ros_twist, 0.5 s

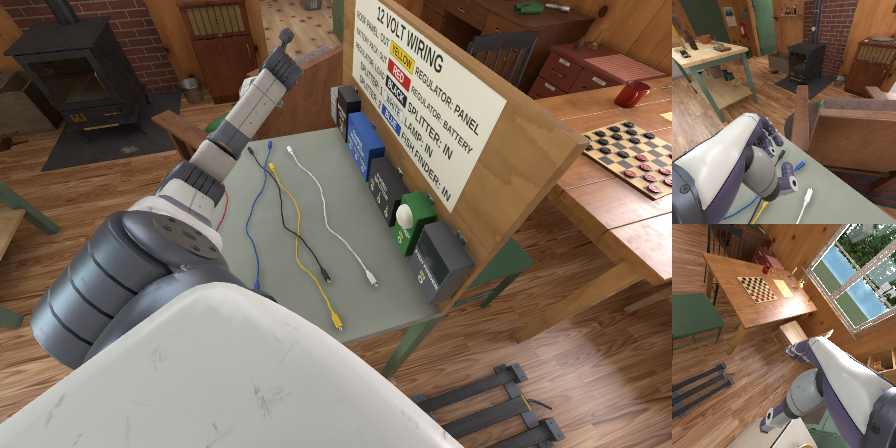R 428 -488 560, 0 0 -100, 100 0 0, 96, tips 15 -12 123, 21 106 124, 4 106 125, -13 107 122, -28 104 102. L 520 725 196, 45 31 -84, 51 -86 -4, 15, tips 17 -26 106, 17 -68 108, 6 -43 74, -10 -40 66, -21 -39 60. Base. Head 44 52. Camera 104 52 616, 44 43 -79, 69 -72 0

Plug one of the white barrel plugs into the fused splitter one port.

right_twist: {linear: {x: 0.000, y: 0.000, z: 0.000}, angular: {x: 0.00, y: 0.00, z: 0.00}}
right_gripper: {position: 0.096}
right_thumb: {thumb_x: 0.000, thumb_y: 0.000, thumb_z: 0.000}
right_index: {index_x: 0.000, index_y: 0.000, index_z: 0.000}
right_middle: {middle_x: 0.000, middle_y: 0.000, middle_z: 0.000}
right_ring: {ring_x: 0.000, ring_y: 0.000, ring_z: 0.000}
right_little: {little_x: 0.000, little_y: 0.000, little_z: 0.000}
left_twist: {linear: {x: -0.078, y: 0.046, z: -0.106}, angular: {x: -0.07, y: -0.02, z: 0.28}}
left_gripper: {position: 0.015}
left_thumb: {thumb_x: 0.000, thumb_y: 0.000, thumb_z: 0.000}
left_index: {index_x: 0.000, index_y: 0.000, index_z: 0.000}
left_middle: {middle_x: 0.000, middle_y: 0.000, middle_z: 0.000}
left_ring: {ring_x: 0.000, ring_y: 0.000, ring_z: 0.000}
left_little: {little_x: 0.000, little_y: 0.000, little_z: 0.000}
cmd_vel: {linear: {x: 0.000, y: 0.000}, angular: {z: 0.000}}
head: {pan: 0.00, tilt: 0.00}
